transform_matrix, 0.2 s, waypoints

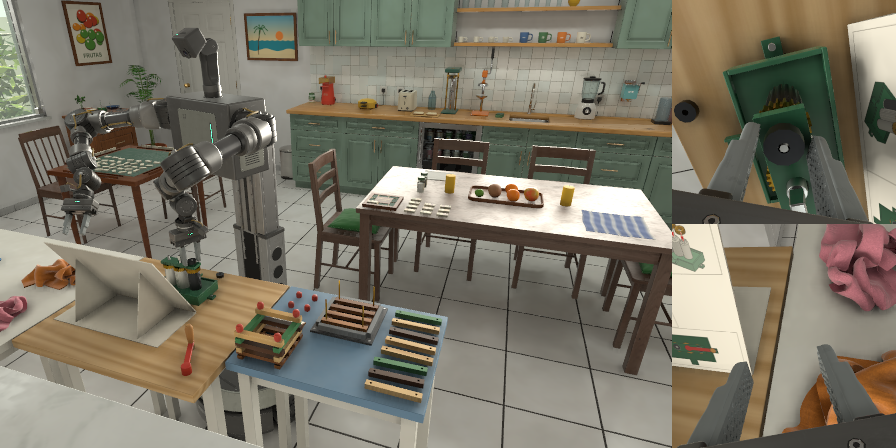R 531 -254 208, 58 40 -70, 57 -82 0, 52. L 340 157 142, 0 0 -100, 99 -16 0, 39. Base. Camera 1134 1396 880, -73 -56 -40, -61 79 -1
right matrix: 0.575 0.573 0.584 0.531 0.406 -0.820 0.404 -0.254 0.710 0.004 -0.704 0.208; gripper: 0.052
left matrix: 0.163 0.987 0.001 0.340 0.987 -0.163 -0.001 0.157 -0.001 0.001 -1.000 0.142; gripper: 0.039
base: 0.000 0.000 0.000

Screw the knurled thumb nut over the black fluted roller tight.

right matrix: 0.575 0.573 0.584 0.531 0.406 -0.820 0.404 -0.253 0.710 0.005 -0.704 0.208
left matrix: -0.124 0.992 0.001 0.341 0.992 0.124 -0.001 0.157 -0.001 0.001 -1.000 0.142
